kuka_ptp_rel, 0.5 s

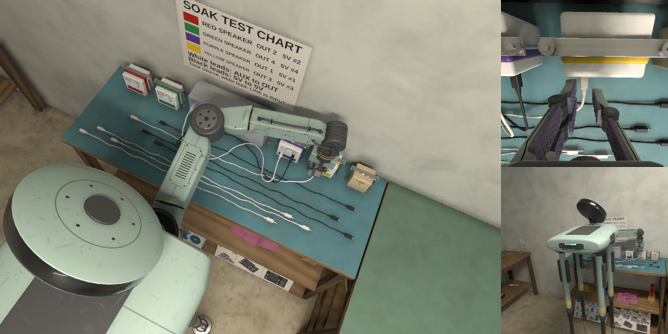R joints -11 105 89 87 -103 -91 -77, 706 -309 78, 4 0 -100, 2 -100 0, 21. Torso joints 591. Base. Camera 87 -270 1225, 41 13 -90, 44 -90 7

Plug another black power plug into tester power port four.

PTP_REL {A1 4.95, A2 -0.32, A3 -2.05, A4 -1.54, A5 -0.14, A6 -1.86, A7 19.64}
GRIP(51.9)
